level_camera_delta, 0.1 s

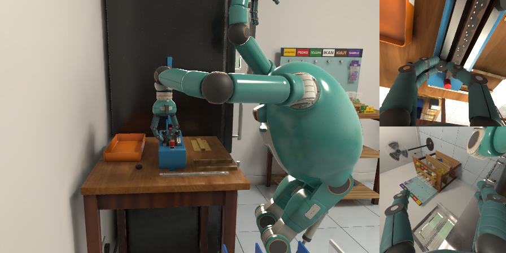R 363 -243 1475, 52 71 47, -72 66 -21, 126, tips 0 -75 146, 12 74 147, -12 74 147. L -94 282 1087, 0 100 0, 95 0 32, 14, tips 0 16 145, 12 -14 146, -12 -16 146. Base. Camera 381, 0 21 98, 100 -1 0

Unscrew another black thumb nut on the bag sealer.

L499499500500439500486t500487494i500509496m500510496 B500500500
